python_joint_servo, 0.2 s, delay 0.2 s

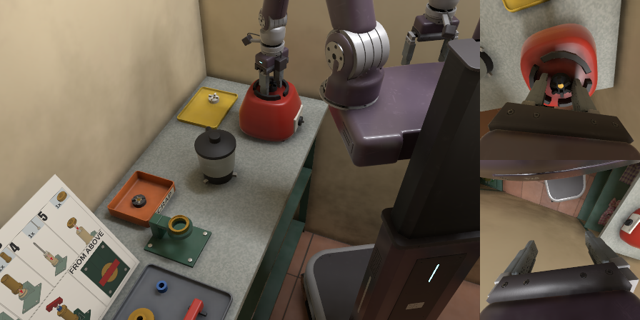R joints -29 -5 26 137 0 22 29, 245 -85 280, 0 0 -100, 0 100 0, 94. L joints 20 28 37 99 -1 16 -163, 379 308 150, 0 0 -100, 59 -81 0, 47. Torso joints 825. Base. Camera -675 501 899, 71 -6 -71, -12 -99 -4
right.servo_j([-0.511, -0.080, 0.452, 2.385, -0.004, 0.385, 0.514])
right.gripper.move(0.094)
left.servo_j([0.353, 0.481, 0.648, 1.735, -0.017, 0.279, -2.847])
left.gripper.move(0.047)
torso.move(0.825)
base.move(0.000, 0.000, 0.000)

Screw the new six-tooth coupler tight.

right.servo_j([-0.511, -0.079, 0.452, 2.385, -0.004, 0.384, 0.514])
left.servo_j([0.352, 0.475, 0.654, 1.735, -0.012, 0.277, -2.193])
